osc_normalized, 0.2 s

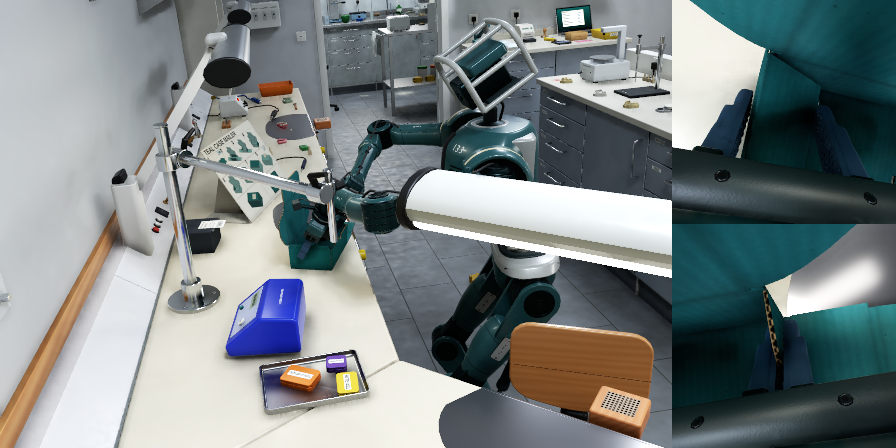R 555 -103 898, 63 -8 -78, -13 -99 0, 2. L 568 58 928, 51 -15 -85, -17 -98 6, 53. Base. Camera 300 1735 1715, 9 -92 -39, -99 -6 -8

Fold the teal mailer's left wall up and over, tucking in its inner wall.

[0.000, 0.000, 0.000, 0.000, 0.000, 0.000, 0.99, 0.008, -0.002, -0.010, 0.011, -0.010, -0.002, 0.06, 0.000, 0.000, 0.000]
